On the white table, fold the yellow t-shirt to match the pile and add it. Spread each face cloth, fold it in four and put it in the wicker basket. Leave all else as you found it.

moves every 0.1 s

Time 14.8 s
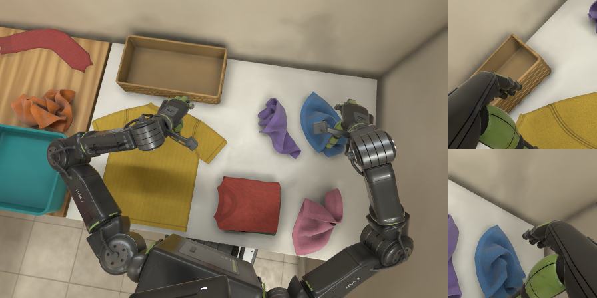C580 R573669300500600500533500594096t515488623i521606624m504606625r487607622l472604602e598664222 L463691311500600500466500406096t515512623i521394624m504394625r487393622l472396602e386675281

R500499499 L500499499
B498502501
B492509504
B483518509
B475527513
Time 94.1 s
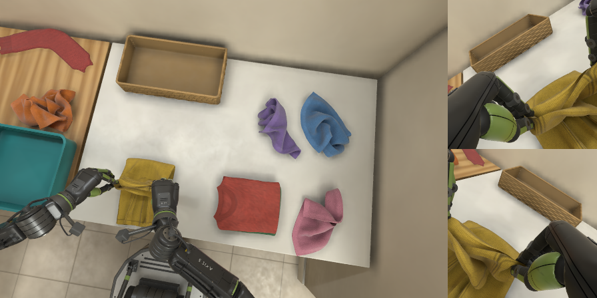C580 R443700257475596516497482598000t517541624i517553626m504547626r487547622l472549610e517657178 L407699264529595508466518407000t515462625i523450626m505450627r487453622l473451609e315662205

hold
hold
hold
hold
hold
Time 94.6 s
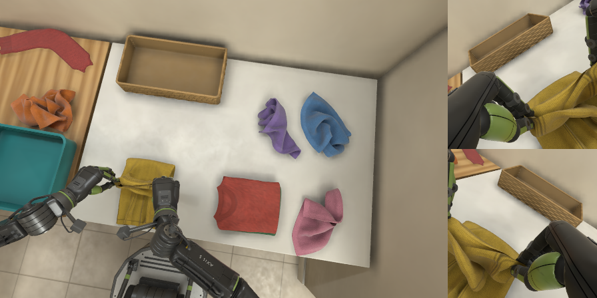C580 R443700258475596516497483598000t517541624i517553626m504547626r487547622l472549610e518657179 L407699264529596507466517407000t515462625i523450626m505450627r487453622l473451609e315662206

hold
hold
hold
hold
R499499494501500500500 L499499494501500499500
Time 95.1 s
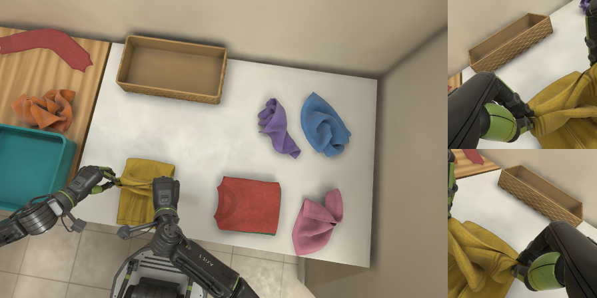C580 R443700258475596516497483598000t517541624i517553626m504547626r487547622l472549610e518657178 L407699265529595507466517407000t515462625i523450626m505450627r487453622l473451609e315662205

R499500490503501501500 L499500490502499499500
R498502484505501501500 L498502484504499498500
R497504480506501501500 L498504480505498497500
R497505477506501501500 L497506477505498497500
R497506477506501501500 L497506476506498498500
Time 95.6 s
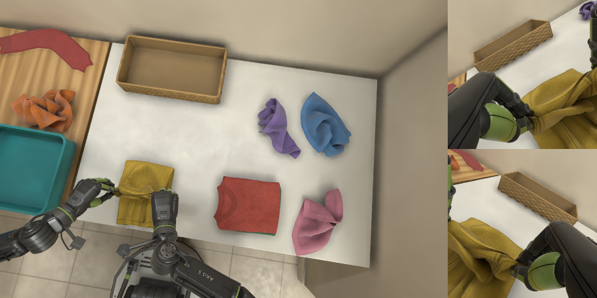C580 R442702249474593525499474596000t517541624i517553626m504547626r487547622l472549610e521662173 L406702255532593516470526408000t515462625i523450626m505450627r487453622l473451609e310667201

R497508478506501500500 L497507477506499498500
R496510478506501500500 L497509478506499498500
R496511478506501500500e503514489 L496511479506499498500
R497512479506501500500e502514489 L497513479506499498500
R497513480506501500500e502515489 L497514479505499498500
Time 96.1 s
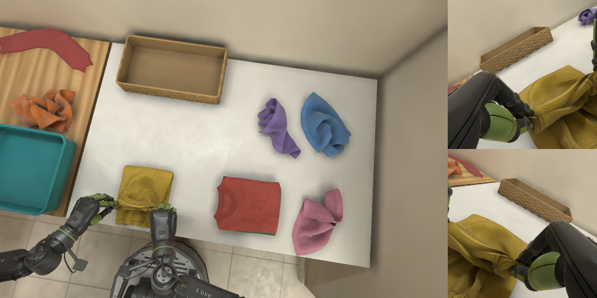C580 R441708239474590536501463593000t518541624i517553626m504547626r487547622l472549610e524670167 L404708245535590527473537411000t515462625i523450626m505450627r487453622l473451609e306674193

R497515480505501500500 L497514480504500498500e494510488
R497514482504500500500 L497513481504500499500
R497513484504499500500 L497513483504500499500
R498511488 L498511487
R499508491502500500500 L499508492501500499500
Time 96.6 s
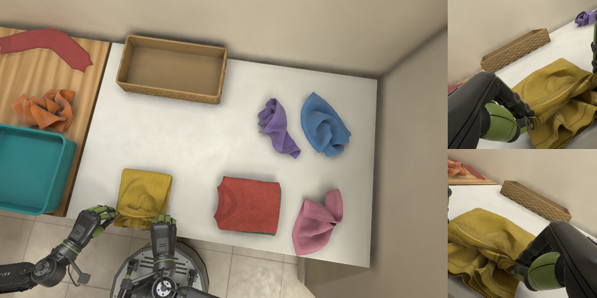C580 R439715231474587542501457590000t518541624i517553626m504547626r487547622l472549610e524677161 L403714237537587532474543414000t515462625i523450626m505450627r487453622l473451609e303680187

R500503495 L500503496501500500500
R500501498
L500499499
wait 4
L500500500
hold
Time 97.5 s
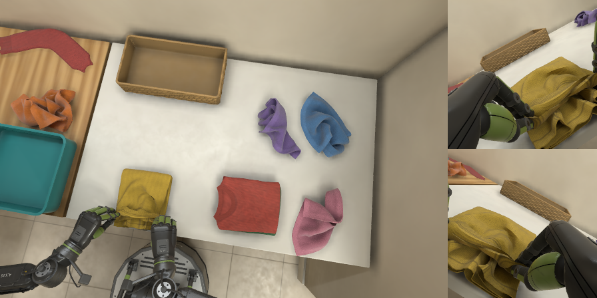C580 R439716230474587543501456590000t518541624i517553626m504547626r487547622l472549610e524679160 L403715236537587533474544414000t515462625i523450626m505450627r487453622l473451609e303681186

hold
hold
R500499498t500519491i503484494m501496497r500502500l500502500 L500499497t502476490i497513495m500507496r500498500l499497501
R500499497t499504497i504497499m500509500r499512501l498510501 L499498496t501493496i498498499m499494498r499488501l498490501
R500499496t497485500i503515500m500520500r499522501l499521501 L499498496t500512499i499483501m499481499r499478501l498479501
R500499495t496479500i500521499m500524501r500522500l500522500 L499498496t500519500i498481500m499478499r499478500l500477500
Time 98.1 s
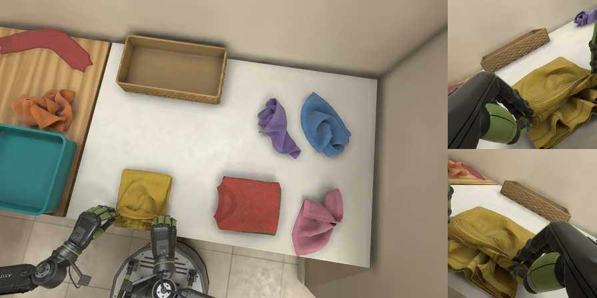C580 R439716230474587543501456590000t519540624i521554627m504552625r487555622l471555610e524679160 L403715236537587533474544414000t515461624i523447626m504446626r487446622l471445610e302681186

R500499495t497478500i500522498m501517499r501514499 L499499496t500522501i498478499m500482499r501486499l501486499
R500498496t499489500i500511499m500510499r501508499l501508499 L499499496t500511500i499489499r501492499l501492499
R499498496t500497500i500503500m500504500l501504499 L499498496m500497500l501496499
R499498496 L499498496
R499499496i500499500 L500498496
